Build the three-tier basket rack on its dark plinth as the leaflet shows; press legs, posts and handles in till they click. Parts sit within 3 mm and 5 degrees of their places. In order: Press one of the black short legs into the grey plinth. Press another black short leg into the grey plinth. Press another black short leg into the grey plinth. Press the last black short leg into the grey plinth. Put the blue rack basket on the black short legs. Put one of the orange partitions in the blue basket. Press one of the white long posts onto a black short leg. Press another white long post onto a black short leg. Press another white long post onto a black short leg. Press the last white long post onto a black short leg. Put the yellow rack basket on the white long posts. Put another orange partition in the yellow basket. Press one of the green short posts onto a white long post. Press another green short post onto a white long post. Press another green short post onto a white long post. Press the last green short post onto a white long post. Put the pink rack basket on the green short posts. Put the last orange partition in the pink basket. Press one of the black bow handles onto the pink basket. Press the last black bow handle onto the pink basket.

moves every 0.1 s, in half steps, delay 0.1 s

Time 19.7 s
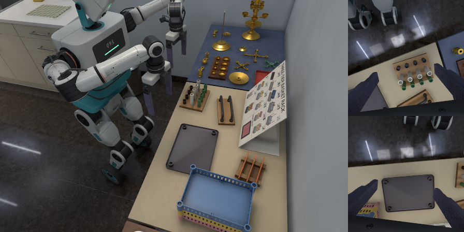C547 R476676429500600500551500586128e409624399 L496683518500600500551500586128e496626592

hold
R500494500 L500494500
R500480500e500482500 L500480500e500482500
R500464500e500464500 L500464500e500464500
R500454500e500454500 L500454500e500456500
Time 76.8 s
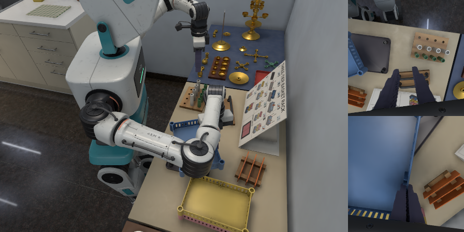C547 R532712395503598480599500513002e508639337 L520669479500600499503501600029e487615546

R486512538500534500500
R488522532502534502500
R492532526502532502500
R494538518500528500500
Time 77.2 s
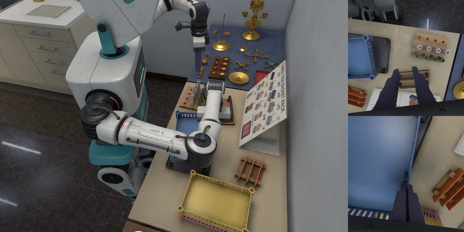C547 R529715403497598480599500486002e510643345 L520669479500600499503501600029e487615546

R496536508500520500500
R498522504502510500500
hold
hold
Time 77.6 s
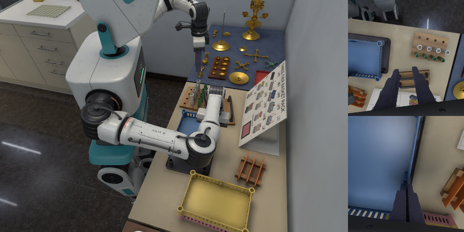C547 R528722406494598481595500470002e510647348 L520669479500600499503501600029e487615546

R500498500500500502500
hold
hold
R498516500
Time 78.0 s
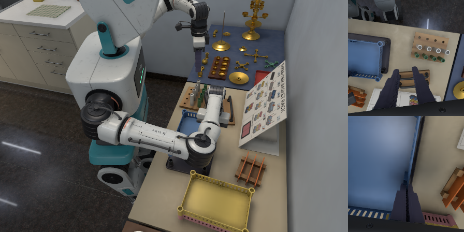C547 R529722406494598480595500470002e510647348 L520669479500600499503501600029e487615546

R496532498
R496536498
R500528500
R500522500
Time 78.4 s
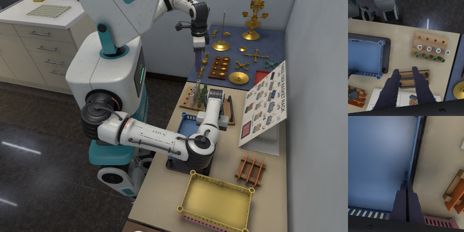C547 R528728406494598480595500470002e509650348 L520669479500600499503501600029e487615546

R500520500
R500518502
R500516502
hold
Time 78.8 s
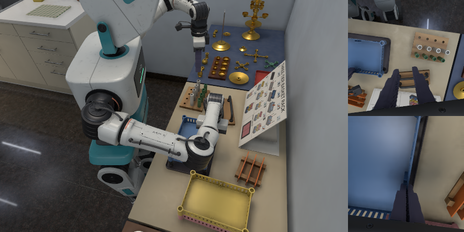C547 R528733406494598480595500470002e509652349 L520669479500600499503501600029e487615546

R500502500
hold
R500500500502500500500
R500502500502500500525
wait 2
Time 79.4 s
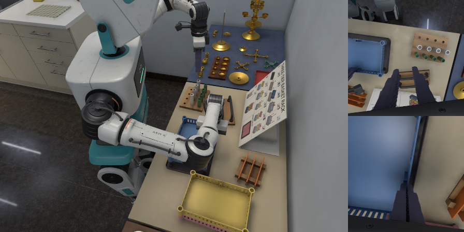C547 R528734406494598480595500470002e509652349 L520669479500600499503501600029e487615546

hold
R500496500
R500480502
R500464500
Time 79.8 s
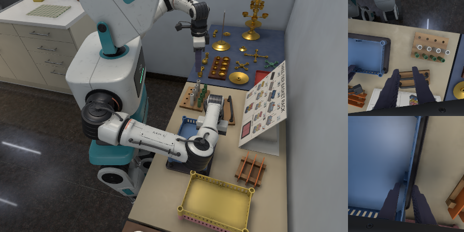C547 R528734406494598481595500470027e509653349 L520669479500600499503501600029e487615546

R500456500
R504454498500502500496
R520458490502504498500
R542466482506508498500
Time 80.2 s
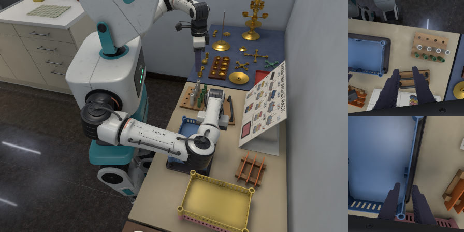C547 R529724405494598481595500469027e510647346 L520669479500600499503501600029e487615546

R566488474510510496500
R584510466512512496500
R588524462512512496500
R588526462512512494500
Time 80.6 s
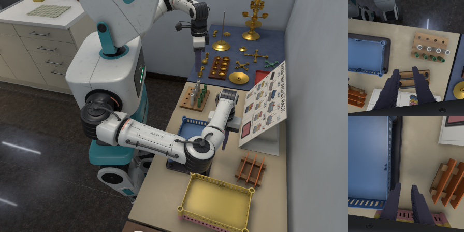C547 R544722399495599489592501461023e508647342 L520669479500600499503501600029e487615546

R586528464512510492500
R582532466512510494500
R566532474508510494500
R544528484506506494500
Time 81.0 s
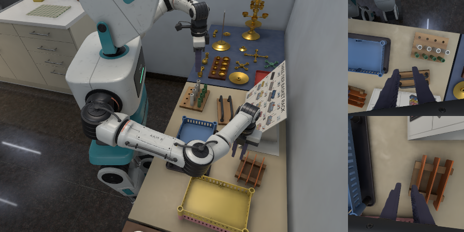C547 R560728392498600498589501455023e508649342 L520669479501600499503501600029e487615546

R522518492
hold
hold
hold
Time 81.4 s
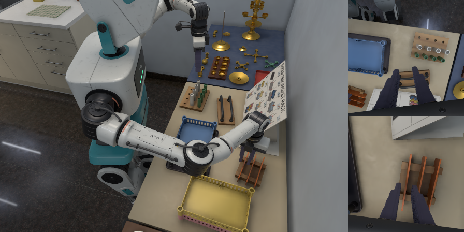C547 R566732389500600500588500453023e508651343 L520669479500600499503501600029e487615546

R500522500500502500500
R502542500
R500548500
R500542500
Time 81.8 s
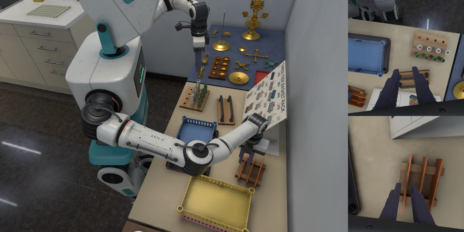C547 R566736389500600500588500452023e508653345 L520669479500600499503501600029e487615546

R500534500
R500526500
R500514500
hold
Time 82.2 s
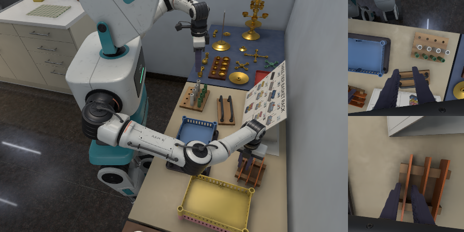C547 R566744389500600500588500452023e507657347 L520669479500600499503501600029e487615546

hold
R500500500500500500477
hold
hold
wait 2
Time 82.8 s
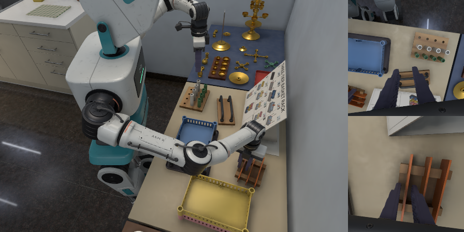C547 R566745389500600500588500452011e507657347 L520669479500600499503501600029e487615546

hold
hold
hold
R500480500
R500458500
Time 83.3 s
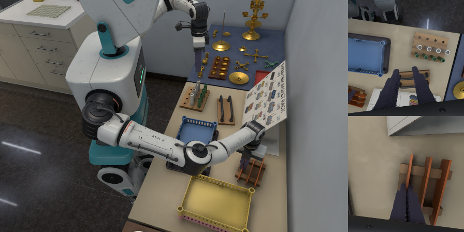C547 R566744389500600500588500452003e507656346 L520669479500600499503501600029e487615546

R500446500500496500500
R498442500500490500500
R490436504500478500500
R484434508500468500500
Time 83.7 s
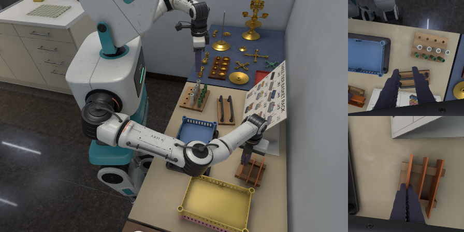C547 R566734389500600500589500455003e508652343 L520669479500600499503501600029e487615546

R476446514500466502500
R468462516498464502500
R462476520500464500500
R458486522500464500500
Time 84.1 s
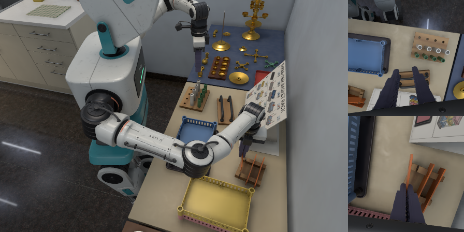C547 R561722392500600500598500479003e508646339 L520669479500600499503501600029e487615546

R458492522500464502500
R458494524500464502500
R456496524500464500500
R456496522500464500500
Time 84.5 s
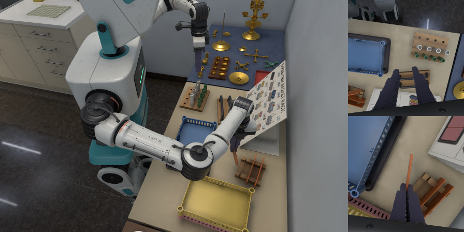C547 R551720398501600500599499510003e507645336 L520669479500600499503501600029e487615546

R456494522500466502500
R456494524500466502500
R456496524500464500500
R456496524500464500500
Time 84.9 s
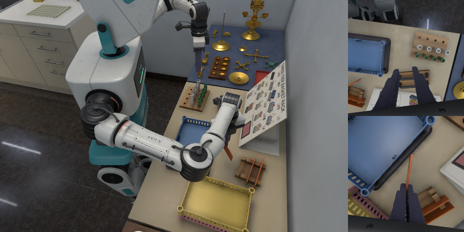C547 R542719402500600500594499533003e507644336 L520669479500600499503501600029e487615546

R456494524500464502500
R456494524500464502500
R456494524500464500500
R456494522500464500500
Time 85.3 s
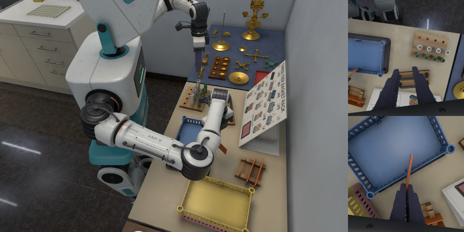C547 R533717408500600500581500558003e507644337 L520669479500600499503501600029e487615546

R456494522500466500500
R456494524500466502500
R456494524500464502500
R456496522500464500500
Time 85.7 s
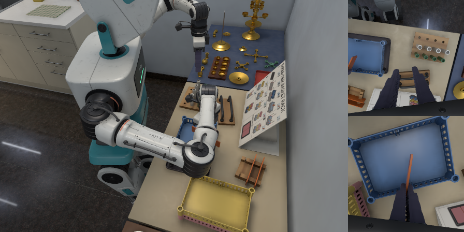C547 R522716414500600500560500580003e508643340 L520669479500600499503501600029e487615546

R458498522500464500500
R462500522500466502500
R470506516500472502500
R478512512500480500500
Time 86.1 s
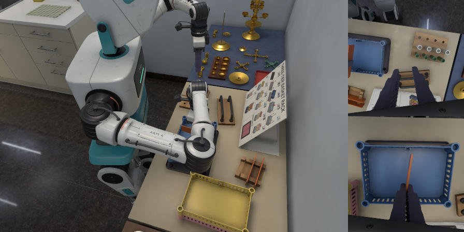C547 R514716418500600500539500592003e509643343 L520669479500600499503501600029e487615546

R490508506500488500500
hold
hold
R502516498
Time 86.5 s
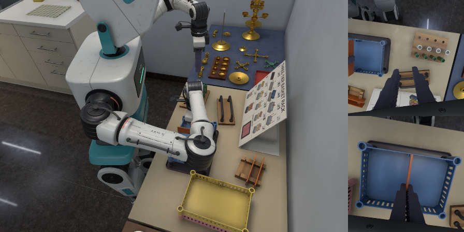C547 R511717419500600500530500596003e510644344 L520669479500600499503501600029e487615546

R502530498
R502532500
R500526500
R500526500
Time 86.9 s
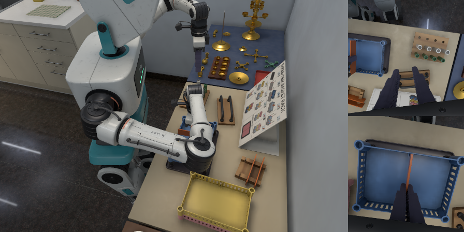C547 R512723419500600500530500595003e509647344 L520669479500600499503501600029e487615546

R500530500
R500534500
R500534500
R500530500
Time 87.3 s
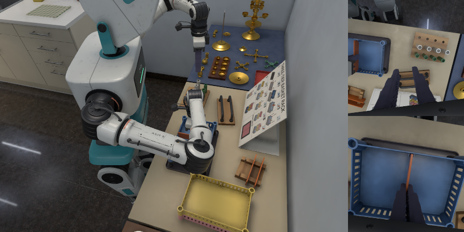C547 R512729419500600500530500595003e509650345 L520669479500600499503501600029e487615546

R500522500
R500512500
hold
hold
